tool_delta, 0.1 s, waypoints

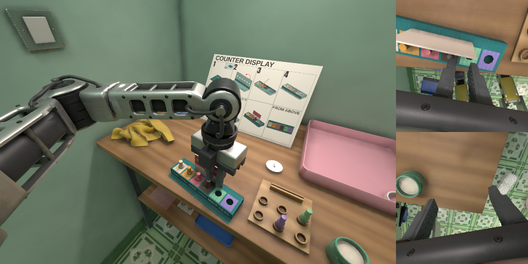R 406 274 76, -1 100 0, 98 1 -18, 76. L 41 322 249, 0 100 0, 76 0 -65, 19. Base. Camera 399, 0 59 81, 100 0 0

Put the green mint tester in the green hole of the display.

R500500500500500498500 L508570492500500500503 B500500500
